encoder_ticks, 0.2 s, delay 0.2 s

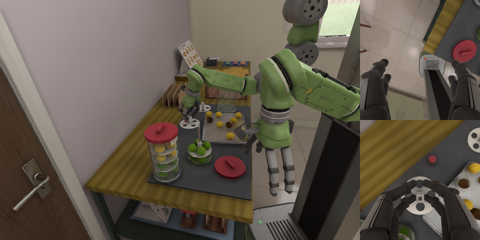R joints 6 -7 42 74 122 117 -76, 527 -330 131, 17 -34 -92, -90 -44 0, 10, tips 18 -13 147, 18 13 147, -18 15 148, -18 -15 148. L joints 4 -44 94 68 105 165 -169, 402 222 245, 0 0 -100, 0 -100 0, 126, tips 18 74 147, 18 -74 147, -18 -74 147, -18 74 147. Torso joints 840. Base. Camera 646 591 632, -7 -87 -50, -99 13 -8
2122,1967,2521,2891,3432,3384,1180,10,18,-13,147,18,13,147,-18,15,148,-18,-15,148,2098,1549,3116,2824,3244,3921,122,126,18,74,147,18,-74,147,-18,-74,147,-18,74,147,840,0,0,2048

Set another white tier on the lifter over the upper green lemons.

2069,1894,2688,2930,3429,3542,868,10,18,-13,147,18,13,147,-18,9,145,-18,-8,145,2098,1550,3115,2823,3244,3921,122,126,18,74,147,18,-74,147,-18,-74,147,-18,74,147,840,0,0,2048
